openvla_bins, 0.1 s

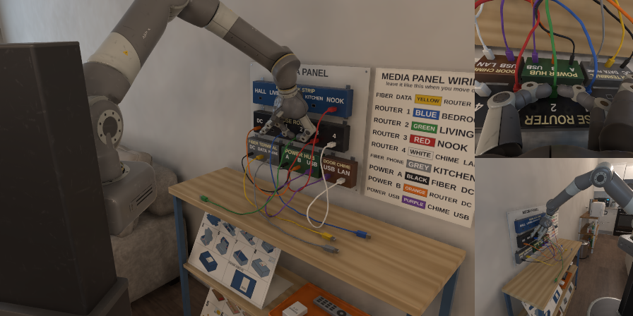R 203 -69 1268, 24 77 59, -73 -25 63, 9, tips 0 -16 158, 30 125 156, 0 16 161, -30 126 155. Base. Camera 582, -3 -95 -33

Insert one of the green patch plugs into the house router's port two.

127 128 128 128 128 128 23 128 127 128 128 128 128 128 129 128 128 128 128 128 128 128
